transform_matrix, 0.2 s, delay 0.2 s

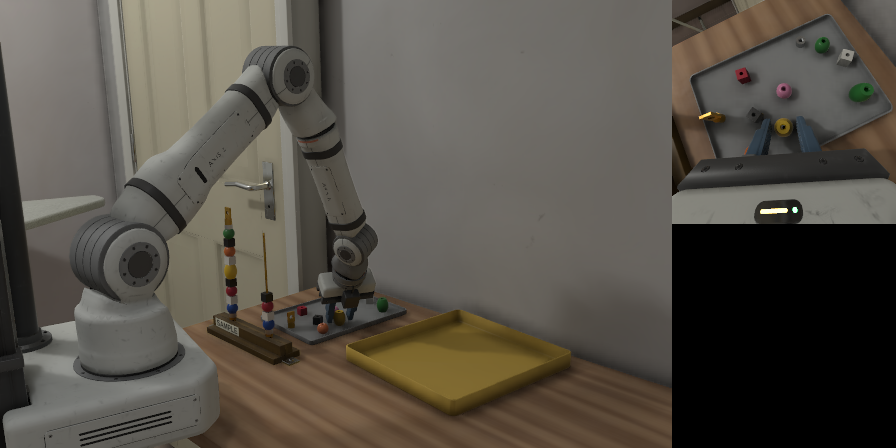R 556 253 27, 10 52 -85, 98 -19 0, 35. Base. Camera -159 -1109 614, 45 86 -24, 88 -47 -3
matrix: 0.162 0.982 0.099 0.556 0.832 -0.190 0.521 0.253 0.530 -0.002 -0.848 0.027; gripper: 0.035
base: 0.000 0.000 0.000

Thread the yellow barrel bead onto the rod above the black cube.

matrix: 0.162 0.982 0.100 0.556 0.832 -0.190 0.521 0.253 0.531 -0.001 -0.848 0.026; gripper: 0.021
